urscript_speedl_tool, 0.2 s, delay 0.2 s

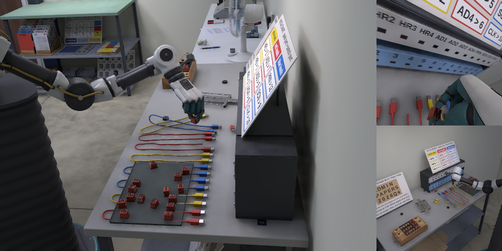R -19 607 1166, 0 100 0, 71 0 -70, 7, tips 15 32 124, 16 62 125, 7 45 63, -11 42 56, -22 42 51. Base. Camera 1570, -3 48 88, 100 7 0

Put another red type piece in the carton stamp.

speedl(in_tool([-0.011, 0.000, -0.005, 0.00, 0.02, 0.00]), a=5)
rq_move(255)
set_thumb([0.000, 0.000, 0.000])
set_index([0.000, 0.000, 0.000])
set_middle([0.000, 0.000, 0.000])
set_ring([0.000, 0.000, 0.000])
set_little([0.000, 0.000, 0.000])
set_base([0.047, 0.018, 0.17])
